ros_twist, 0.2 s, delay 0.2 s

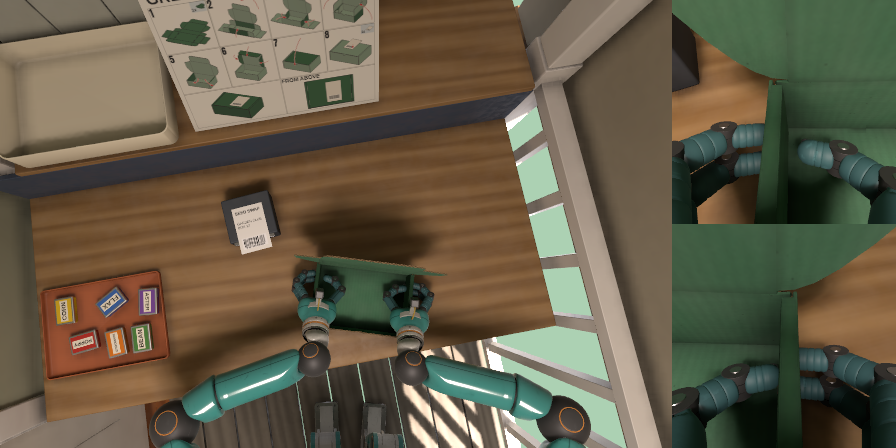R 604 -99 21, 73 -9 -68, -5 -100 8, 5, tips 0 -11 128, 12 13 131, -12 11 130. L 626 125 33, 77 -1 -64, -10 -99 -10, 19, tips 0 19 130, 12 -18 131, -12 -18 130. Base. Camera 601 95 1089, 14 -1 -99, 2 -100 1

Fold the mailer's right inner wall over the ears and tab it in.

right_twist: {linear: {x: 0.000, y: 0.000, z: 0.000}, angular: {x: 0.00, y: 0.00, z: 0.00}}
right_gripper: {position: 0.000}
right_thumb: {thumb_x: 0.000, thumb_y: 0.000, thumb_z: 0.000}
right_index: {index_x: 0.000, index_y: 0.000, index_z: 0.000}
right_middle: {middle_x: 0.000, middle_y: 0.000, middle_z: 0.000}
left_twist: {linear: {x: 0.000, y: 0.000, z: 0.000}, angular: {x: 0.00, y: 0.00, z: 0.00}}
left_gripper: {position: 0.020}
left_thumb: {thumb_x: 0.000, thumb_y: 0.000, thumb_z: 0.000}
left_index: {index_x: 0.000, index_y: 0.000, index_z: 0.000}
left_middle: {middle_x: 0.000, middle_y: 0.000, middle_z: 0.000}
cmd_vel: {linear: {x: 0.002, y: 0.000}, angular: {z: 0.00}}
